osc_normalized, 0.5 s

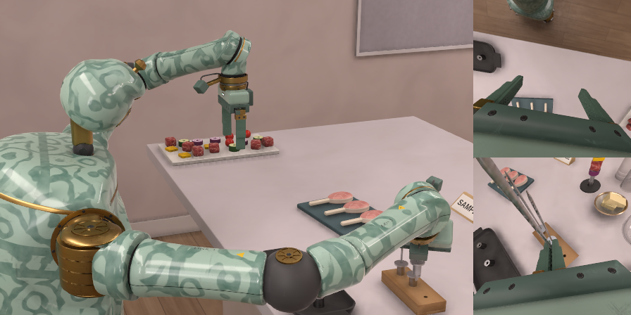R 707 -171 115, 36 61 -70, 87 -49 1, 3. L 478 319 223, 0 0 -100, 0 100 0, 110. Base. Camera 36 -1315 734, 25 92 -32, 96 -27 -1

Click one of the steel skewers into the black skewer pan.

[-0.534, 0.487, 0.013, 0.004, 0.002, -0.155, 1.00, 0.000, 0.000, 0.000, 0.000, 0.000, 0.000, -1.00, 0.000, 0.000, 0.000]
